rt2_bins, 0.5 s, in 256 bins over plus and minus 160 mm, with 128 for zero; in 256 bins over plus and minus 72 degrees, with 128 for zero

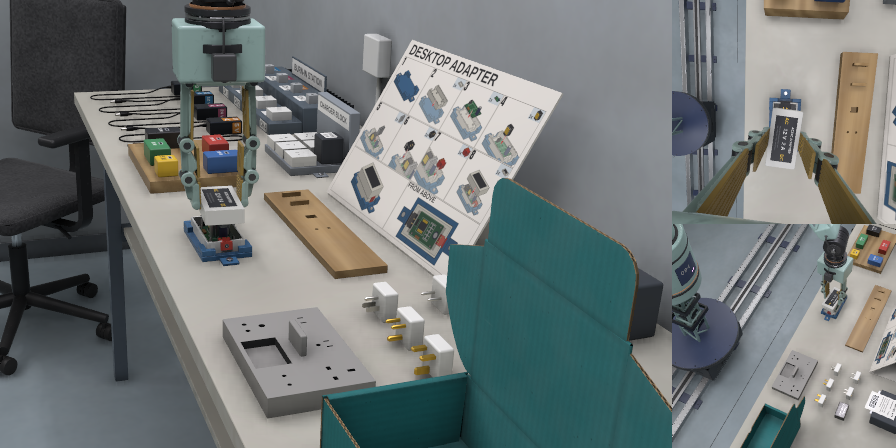R 806 140 90, 0 -2 -100, 100 -10 0, 55. Camera 493 -1105 525, 35 87 -35, 93 -36 4

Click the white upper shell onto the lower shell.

0 128 136 124 129 128 136 190
